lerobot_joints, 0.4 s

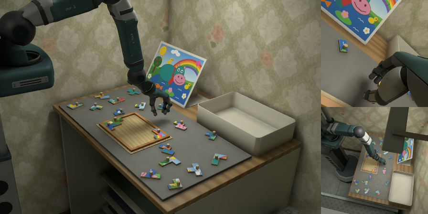R joints 0 67 102 -28 1, 610 14 65, 3 1 -100, 100 -1 3, 27, tips 15 26 125, 21 68 126, 4 68 126. Torso joints 808. Camera -152 -1271 850, 46 77 -45, 86 -50 2
{"j1.pos": 0.2, "j2.pos": 66.8, "j3.pos": 102.4, "j4.pos": -28.1, "j5.pos": 0.8, "grip.pos": 28, "thumb_x.pos": 14.9, "thumb_y.pos": 25.7, "thumb_z.pos": 124.6, "index_x.pos": 21.4, "index_y.pos": 67.9, "index_z.pos": 125.9, "middle_x.pos": 4.2, "middle_y.pos": 68.2, "middle_z.pos": 125.6, "t1.pos": 808.0}

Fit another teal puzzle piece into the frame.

{"j1.pos": -8.6, "j2.pos": 71.0, "j3.pos": 87.3, "j4.pos": -15.7, "j5.pos": 0.2, "grip.pos": 28, "thumb_x.pos": 14.9, "thumb_y.pos": 26.1, "thumb_z.pos": 124.6, "index_x.pos": 21.5, "index_y.pos": 67.9, "index_z.pos": 125.9, "middle_x.pos": 4.2, "middle_y.pos": 68.2, "middle_z.pos": 125.6, "t1.pos": 808.0}
